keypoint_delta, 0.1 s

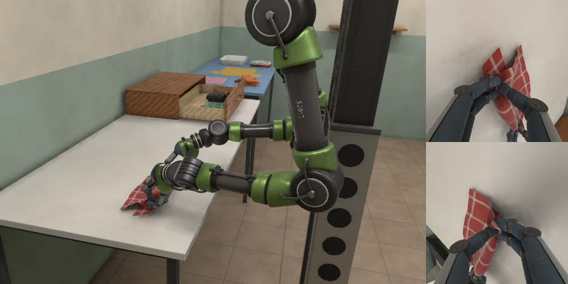R -134 606 1183, -49 86 -12, 84 50 22, 0, tips 0 -7 146, 12 6 147, -12 5 147. L -177 604 999, -38 86 33, -64 -51 58, 0, tips 0 10 145, 12 -2 145, -12 -2 147. Base. Camera 642, 1 37 93, 100 -3 0

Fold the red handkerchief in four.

R500500500498499499505503501t500511495i500492497m500491497 L501500500496499502502503497t500490496i500505498m500509495 B500500500
